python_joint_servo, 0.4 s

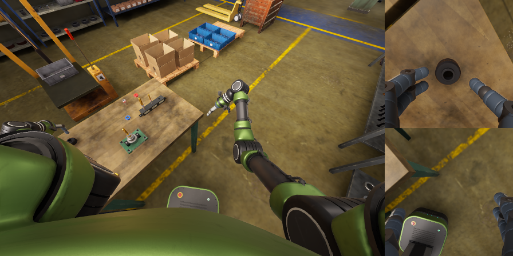R joints -5 34 71 42 -107 82, 663 -93 71, 12 5 -99, 38 -92 0, 126, tips 0 -75 146, 12 74 147, -12 74 147. L joints 73 40 60 36 -77 118, 336 837 68, 3 5 -100, 97 23 4, 60, tips 0 39 145, 12 -37 147, -12 -38 146. Torso joints 629. Camera 101 13 778, 50 7 -86, 14 -99 0
right.servo_j([-0.085, 0.595, 1.239, 0.738, -1.864, 1.427])
right.gripper.move(0.126)
right.move_thumb(0.000, -0.075, 0.146)
right.move_index(0.012, 0.074, 0.147)
right.move_middle(-0.012, 0.074, 0.147)
left.servo_j([1.276, 0.696, 1.053, 0.620, -1.338, 2.061])
left.gripper.move(0.060)
left.move_thumb(0.000, 0.039, 0.145)
left.move_index(0.012, -0.037, 0.147)
left.move_middle(-0.012, -0.038, 0.146)
torso.move(0.629)

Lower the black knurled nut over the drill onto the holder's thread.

left.servo_j([1.274, 0.745, 0.969, 0.607, -1.356, 2.066])
left.move_index(0.012, -0.038, 0.147)
